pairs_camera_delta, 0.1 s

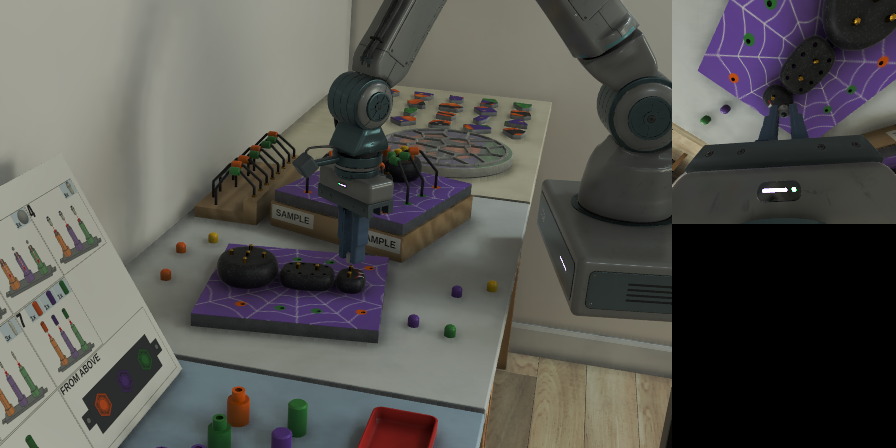R 23 40 1404, -4 93 36, -63 -31 71, 15. Base. Camera 1419, 5 -93 -36

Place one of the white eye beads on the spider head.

position x=+0 y=+6 z=+2 grip=-15 | base forward=+0 left=+0 turn_left=+0.0
